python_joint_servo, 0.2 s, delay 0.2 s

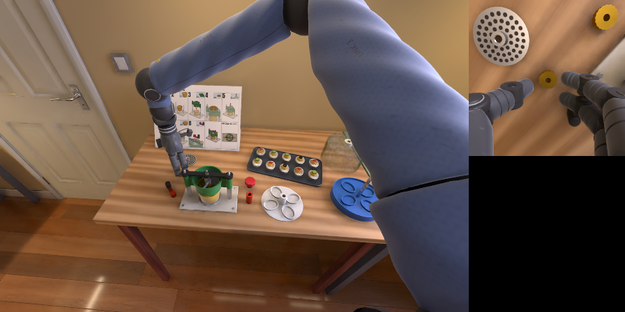R joints 112 5 -119 97 -61 18 -19, 732 120 53, 0 0 -100, -94 -34 0, 35, tips 0 -29 177, 15 28 178, -15 28 179. Torso joints 657. Base. Camera 140 -16 620, 73 -12 -67, -17 -99 0
arm.servo_j([1.952, 0.087, -2.082, 1.686, -1.061, 0.321, -0.332])
arm.gripper.move(0.035)
arm.move_thumb(0.000, -0.029, 0.177)
arm.move_index(0.015, 0.028, 0.178)
arm.move_middle(-0.015, 0.028, 0.179)
torso.move(0.657)
base.move(0.000, 0.000, 0.000)

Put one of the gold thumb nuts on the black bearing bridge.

arm.servo_j([1.922, 0.078, -2.105, 1.682, -1.035, 0.287, -0.328])
arm.move_thumb(0.000, -0.030, 0.177)
